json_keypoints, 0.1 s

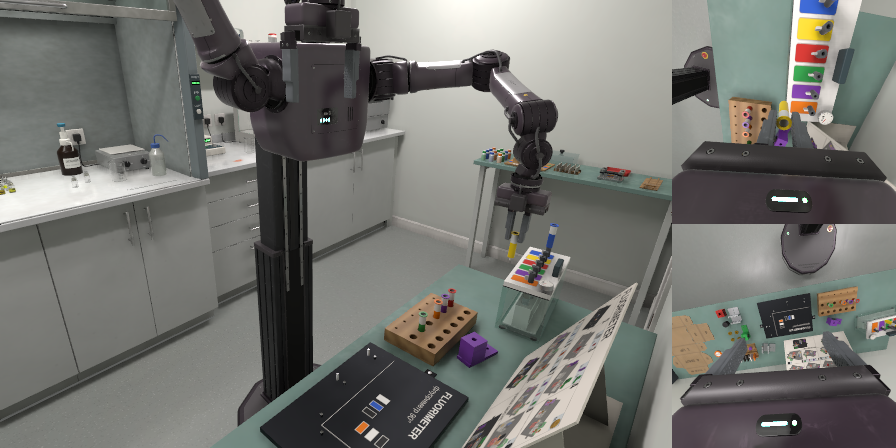R 392 -267 586, 0 0 -100, 0 100 0, 110. L 535 235 239, 0 0 -100, 99 14 0, 20. Base. Camera 904 -712 639, -68 63 -38, 68 74 2
{"right": {"points": [391.8, -266.9, 706.5, 391.7, -331.6, 586.3, 391.7, -201.6, 586.6]}, "left": {"points": [535.2, 235.1, 359.4, 554.8, 237.7, 239.4, 515.5, 231.9, 239.5]}, "base": [0.0, 0.0, 0.000]}

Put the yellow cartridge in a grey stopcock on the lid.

{"right": {"points": [391.5, -266.7, 706.6, 391.5, -331.4, 586.5, 391.5, -201.4, 586.8]}, "left": {"points": [550.2, 285.7, 368.7, 565.2, 287.8, 248.6, 534.8, 283.1, 248.7]}, "base": [0.1, 0.0, 0.000]}
